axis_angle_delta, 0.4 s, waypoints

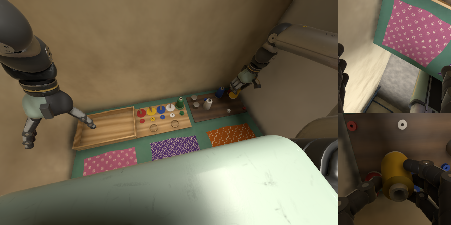R 492 -527 958, 1 0 -100, -1 100 0, 36, tips 0 -24 144, 23 20 145, 0 29 147, -23 17 145. L 314 287 1148, -31 29 -91, 25 -89 -37, 126, tips 0 76 145, 23 -74 147, 0 -74 147, -23 -74 147. Base. Head -12 60. Camera 117 -15 1491, 49 -10 -87, -21 -98 0

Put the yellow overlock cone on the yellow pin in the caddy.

right position: 0.5 7.1 3.0; rotation: 0.18 0.31 -0.93 0.6; gripper: 2.2; thumb: 0.0 1.2 -0.4; index: 0.0 -0.3 -0.1; middle: 0.0 -1.7 -0.4; ring: 0.0 -0.1 0.0
left position: 0.1 0.1 -0.1; rotation: -0.93 -0.35 -0.09 0.1
base: 0.0 0.0 0.0
